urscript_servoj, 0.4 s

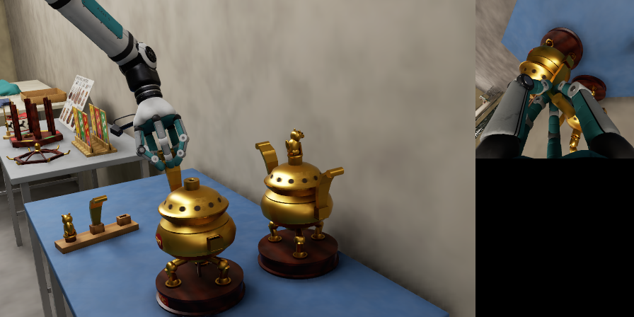R joints -47 37 95 -34 64 43, 507 302 267, 24 -47 -85, 91 41 3, 16, tips 0 -21 145, 9 -3 145, 10 9 145, -9 10 144, -9 -3 146. Torso joints 777. Base. Camera 590 -800 587, 6 96 -28, 100 -8 -6
servoj([-0.8267, 0.6404, 1.6647, -0.5851, 1.1234, 0.7470])
rq_move(230)
set_thumb([0.000, -0.021, 0.145])
set_index([0.009, -0.003, 0.145])
set_middle([0.010, 0.009, 0.145])
set_ring([-0.009, 0.010, 0.144])
set_little([-0.009, -0.003, 0.146])
set_torso([0.777])
set_base([0.000, 0.000, 0.0000])

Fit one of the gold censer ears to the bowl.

servoj([-0.8287, 0.6626, 1.6560, -0.5902, 1.1201, 0.7546])
rq_move(253)
set_thumb([0.001, -0.003, 0.135])
set_index([-0.019, -0.002, 0.124])
set_middle([-0.012, -0.006, 0.128])
set_ring([0.010, -0.001, 0.131])
set_little([0.024, -0.004, 0.120])
